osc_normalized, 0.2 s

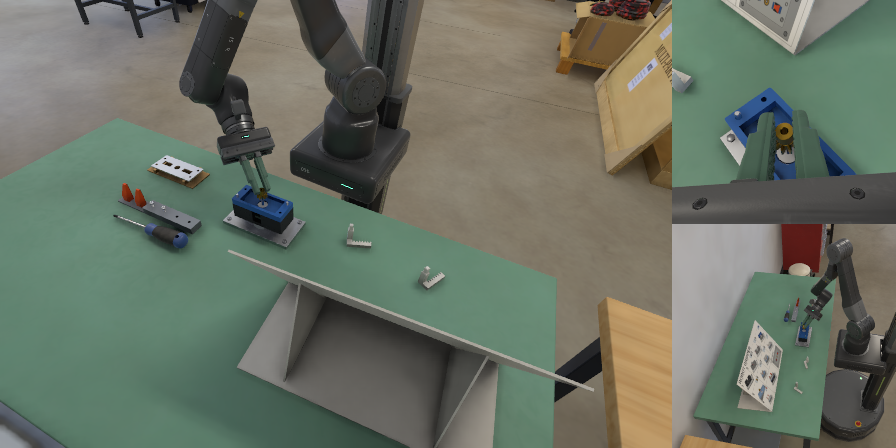R 388 -53 112, 45 68 -58, 84 -55 0, 12. Base. Camera 852 330 612, -64 -28 -71, -46 88 7

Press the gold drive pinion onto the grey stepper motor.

[-0.002, 0.000, -0.027, -0.005, -0.012, -0.028, 1.00, 0.000, 0.000, 0.000]
